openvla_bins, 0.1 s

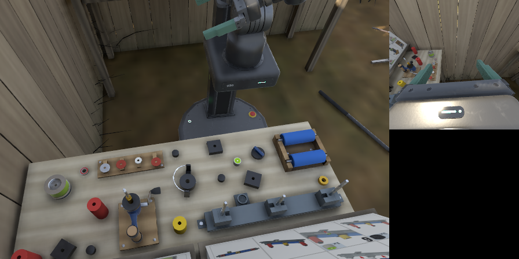R 24 -270 637, -92 30 25, -15 -87 47, 110. Camera 750, 1 -55 -83

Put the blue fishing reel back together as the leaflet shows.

125 131 129 128 128 128 255
